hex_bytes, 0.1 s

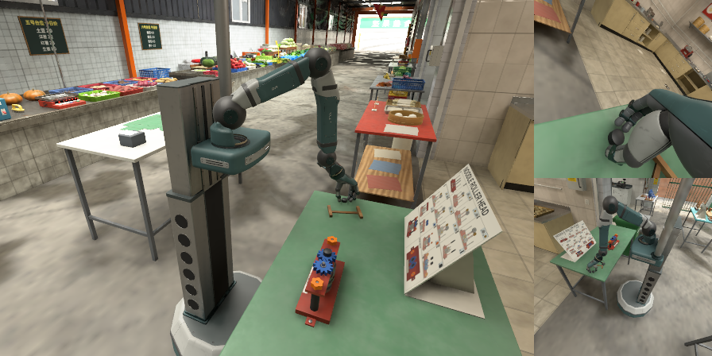R 347 637 1111, -1 100 0, 98 1 18, 32, tips 15 23 124, 24 70 125, 6 71 125. Base. Camera 652, 0 44 90, 100 -1 0

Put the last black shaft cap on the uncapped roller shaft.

7FD7FC800800800800AFD8008228008007F48007F97E27FC800800800
